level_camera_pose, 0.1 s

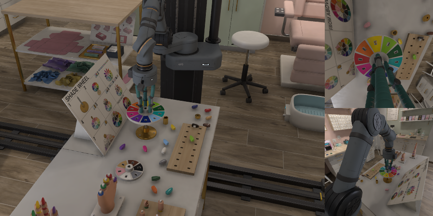R -64 846 1226, 0 100 1, 82 0 57, 29. Base. Camera 985, 1 57 82, 100 -1 0
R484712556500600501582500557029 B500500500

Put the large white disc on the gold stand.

R484712556500600500582500557000
